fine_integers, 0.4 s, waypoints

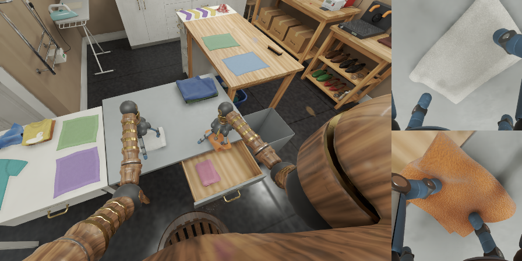R 588 -371 829, 0 0 -100, 100 1 0, 70, tips 0 -45 179, 146 0 157, 0 44 179, -146 0 157. L 712 102 886, 0 0 -100, 9 100 0, 150, tips 0 85 179, 144 0 160, 0 -85 179, -144 0 160. Base. Head -20 56. Camera 103 -25 1766, 52 -19 -83, -34 -94 0
58821,-37113,82909,-22047,-22343,-20,6991,0,-4534,17905,14578,20,15748,1,4418,17903,-14634,5,15731,71196,10158,88584,1404,31358,13,14965,0,8467,17873,14351,7,15985,-2,-8458,17876,-14371,11,15967,0,0,0,-3481,9772

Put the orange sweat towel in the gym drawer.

58636,-39601,82650,-22134,-22227,6,7399,0,-4586,17969,14608,22,15721,-226,4634,18017,-14630,5,15742,71211,10128,88560,1403,31361,19,14998,0,8481,17872,14624,7,15725,-1,-8491,17874,-14635,11,15714,0,-1,-1,-3458,9772
